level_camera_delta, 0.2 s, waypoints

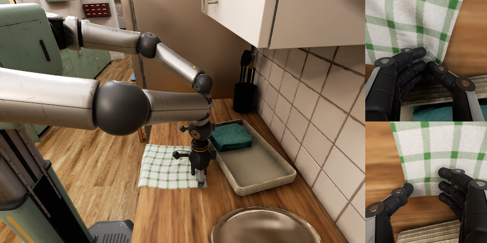R 40 596 510, 0 100 1, -1 -1 100, 39, tips 0 -29 145, 23 27 147, 0 28 147, -23 28 147. L 61 596 680, -1 100 0, 0 0 100, 0, tips 0 9 144, 23 -9 146, 0 -8 146, -23 -9 147. Base. Camera 1524, -2 55 84, 100 4 0

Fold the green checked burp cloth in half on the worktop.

R500502502500500500489t500505500i500495500m500494500r500495500 L500502501500500500501t500501500i500500500m500500500r500500500 B500500500
